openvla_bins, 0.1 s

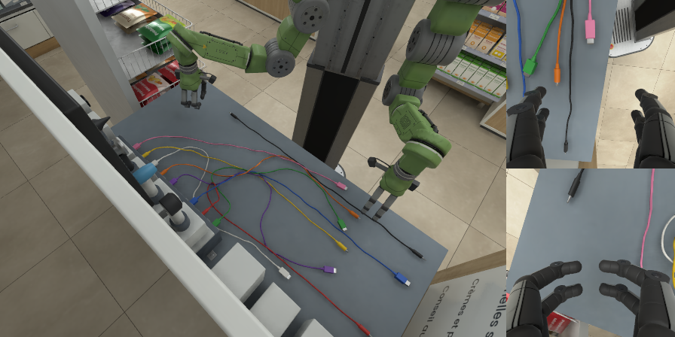R -213 -251 1020, -1 52 85, -21 83 -51, 21, tips 18 -19 131, 18 19 130, -18 19 131, -18 -20 130. L 392 85 832, -1 52 85, 62 -67 41, 126, tips 18 74 147, 18 -74 147, -18 -74 147, -18 74 147. Base. Camera 821, 1 -52 -85

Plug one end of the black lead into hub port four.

135 123 130 128 133 137 43 128 128 128 128 128 128 128 128 128 128 128 128 128 128 128 128 128 128 255 128 128 128 128 128 128 128 128 128 128 128 128 128 128 128
